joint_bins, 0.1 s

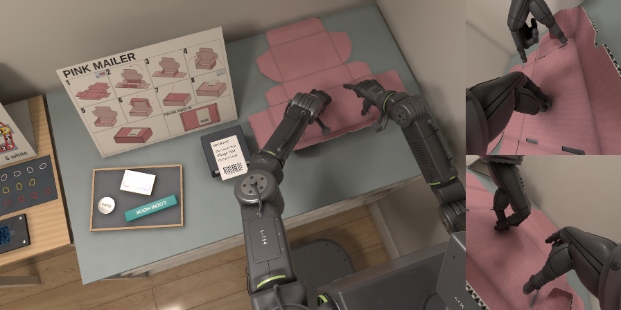R joints 9 20 -5 99 29 -56 -9, 558 -238 851, 22 6 -97, 94 26 22, 61, tips 13 -11 103, 13 89 104, 5 36 62, -8 33 55, -18 32 50. L joints 58 -4 -81 46 68 -39 -14, 568 -131 812, 1 -1 -100, -50 86 -1, 0, tips 11 -51 95, 18 -35 103, 5 -32 99, -10 -42 102, -23 -44 92. Torso joints 771. Base. Camera 202 270 1888, 28 -10 -95, -32 -95 0

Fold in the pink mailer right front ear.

125 128 128 129 128 130 128 191 128 128 128 128 128 128 128 128 128 128 128 128 128 128 128 128 129 128 129 128 128 129 0 128 128 128 128 128 128 128 128 128 128 128 128 128 128 128 128 128 128 128
